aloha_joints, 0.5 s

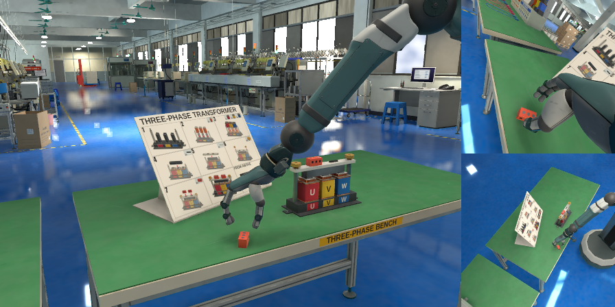R joints 13 62 81 -1 15, 730 -135 61, 7 14 -99, 90 -43 0, 49, tips 15 15 124, 24 79 125, 6 79 125. Torso joints 716. Base. Camera 769 686 416, -1 -97 -23, -100 2 -1
[0.234, 1.088, 1.406, -0.019, 0.264, 0.51, 0.015, 0.015, 0.124, 0.024, 0.079, 0.125, 0.006, 0.079, 0.125, 0.716, 0.000, 0.000, 0.000]

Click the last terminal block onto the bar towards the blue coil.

[0.236, 1.171, 1.362, -0.055, 0.248, 0.33, 0.015, 0.023, 0.124, 0.024, 0.068, 0.126, 0.006, 0.070, 0.125, 0.716, 0.000, 0.000, 0.000]
